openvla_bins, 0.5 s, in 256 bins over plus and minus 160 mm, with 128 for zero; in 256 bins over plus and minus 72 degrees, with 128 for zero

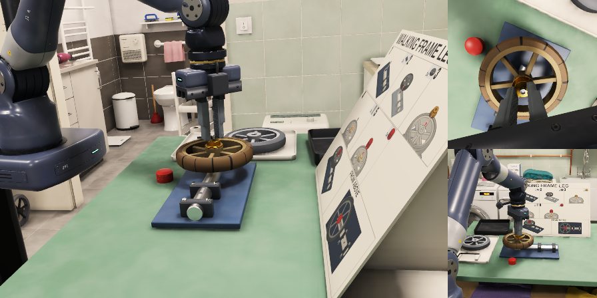R -22 -31 819, 6 95 31, 87 -20 46, 17. Base. Camera 1170, -7 -95 -30

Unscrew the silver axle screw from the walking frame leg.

128 128 128 133 224 160 38 128 128 128
